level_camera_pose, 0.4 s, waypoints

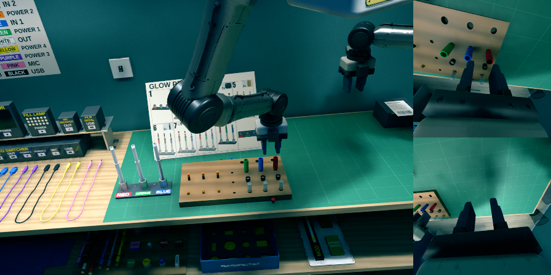R 448 521 1004, 0 100 0, 100 0 9, 32. L 151 651 869, 0 100 0, 100 0 0, 32. Base. Camera 770, -5 56 83, 100 9 0
R612630501500600500600500509032 L538663467500600500600500500032 B500500500

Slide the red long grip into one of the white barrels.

L542669468500600500600500500032
